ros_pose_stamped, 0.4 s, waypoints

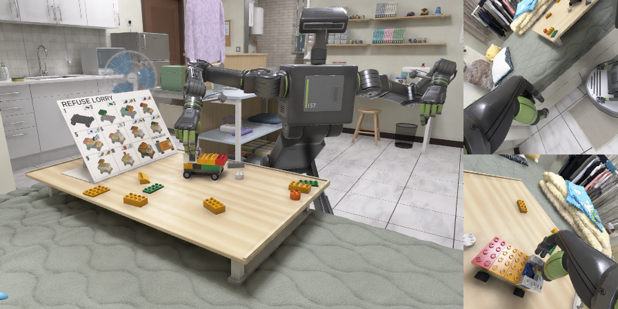R 276 -534 213, 3 -2 -100, 95 -32 3, 20, tips 15 29 124, 24 64 125, 7 64 125, -10 43 56, -22 41 52. L 234 358 275, -1 0 -100, -64 77 0, 6, tips 15 -32 125, 16 -62 125, 6 -43 75, -10 -40 66, -22 -39 60. Base. Camera 1380 -559 529, -95 14 -29, 14 99 0
right_pose: {position: {x: 0.2762, y: -0.5343, z: 0.2125}, orientation: {x: 0.812, y: 0.583, z: 0.008, w: 0.016}}
right_gripper: {position: 0.0197}
right_thumb: {thumb_x: 0.0147, thumb_y: 0.0292, thumb_z: 0.1243}
right_index: {index_x: 0.0240, index_y: 0.0637, index_z: 0.1253}
right_middle: {middle_x: 0.0066, middle_y: 0.0642, middle_z: 0.1250}
right_ring: {ring_x: -0.0098, ring_y: 0.0429, ring_z: 0.0562}
right_little: {little_x: -0.0224, little_y: 0.0409, little_z: 0.0518}
left_pose: {position: {x: 0.2337, y: 0.3576, z: 0.2754}, orientation: {x: 0.343, y: -0.939, z: -0.001, w: 0.002}}
left_gripper: {position: 0.0059}
left_thumb: {thumb_x: 0.0147, thumb_y: -0.0317, thumb_z: 0.1246}
left_index: {index_x: 0.0156, index_y: -0.0617, index_z: 0.1251}
left_middle: {middle_x: 0.0063, middle_y: -0.0434, middle_z: 0.0748}
left_ring: {ring_x: -0.0100, ring_y: -0.0401, ring_z: 0.0664}
left_little: {little_x: -0.0216, little_y: -0.0388, little_z: 0.0601}
base: {forward: 0.0000, left: 0.0000, turn_left: 0.000}

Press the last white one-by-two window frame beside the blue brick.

right_pose: {position: {x: 0.2662, y: -0.5307, z: 0.2307}, orientation: {x: 0.810, y: 0.587, z: 0.004, w: 0.005}}
right_gripper: {position: 0.0058}
right_thumb: {thumb_x: 0.0160, thumb_y: 0.0411, thumb_z: 0.1220}
right_index: {index_x: 0.0227, index_y: 0.0578, index_z: 0.1241}
right_middle: {middle_x: 0.0060, middle_y: 0.0587, middle_z: 0.1238}
right_ring: {ring_x: -0.0098, ring_y: 0.0399, ring_z: 0.0653}
right_little: {little_x: -0.0206, little_y: 0.0388, little_z: 0.0589}
left_pose: {position: {x: 0.2334, y: 0.3577, z: 0.2754}, orientation: {x: 0.342, y: -0.940, z: 0.000, w: 0.005}}
left_gripper: {position: 0.0061}
left_thumb: {thumb_x: 0.0145, thumb_y: -0.0320, thumb_z: 0.1246}
left_index: {index_x: 0.0150, index_y: -0.0617, index_z: 0.1254}
left_middle: {middle_x: 0.0062, middle_y: -0.0433, middle_z: 0.0749}
left_ring: {ring_x: -0.0098, ring_y: -0.0401, ring_z: 0.0660}
left_little: {little_x: -0.0214, little_y: -0.0388, little_z: 0.0602}
base: {forward: 0.0003, left: 0.0005, turn_left: 0.001}
